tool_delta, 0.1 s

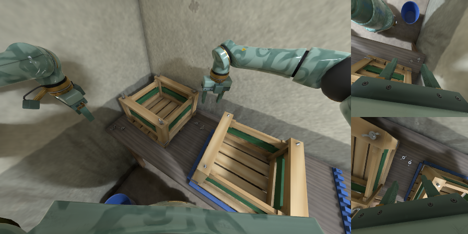R 169 384 419, 0 100 0, 100 0 1, 60. L -360 352 304, 0 100 0, -86 0 50, 62. Base. Camera 1433, 0 77 64, 100 0 0

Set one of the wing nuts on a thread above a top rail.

R500500500500500500500 L500500500
